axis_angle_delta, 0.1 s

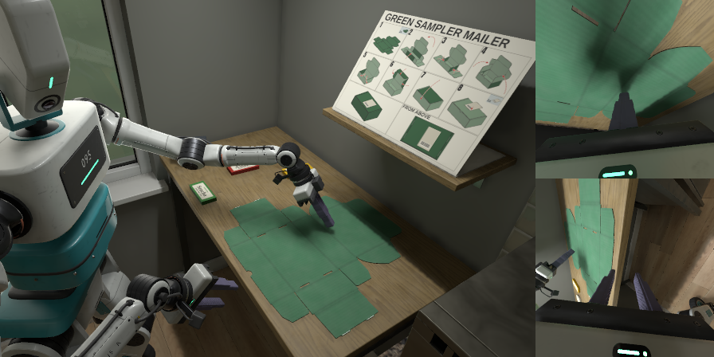R 439 -100 40, 49 52 -69, -62 -35 -70, 45. L 747 166 38, 52 -20 -83, 35 94 0, 0. Base. Camera 506 -677 775, 4 83 -56, 100 -4 2

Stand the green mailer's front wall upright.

right position: 0.0 0.0 0.0
left position: 0.1 -0.1 -1.7
